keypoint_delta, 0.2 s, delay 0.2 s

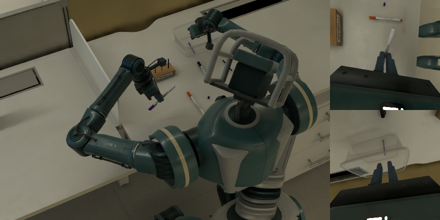R 133 1380 1607, -26 82 50, -90 -1 -44, 16. L -15 1354 1235, 42 90 12, 30 -1 -95, 8. Base. Camera 1466, 0 76 66, 100 0 0

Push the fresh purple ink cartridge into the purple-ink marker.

R496479497501501498501502498 L500500500497501507502500493 B500500500
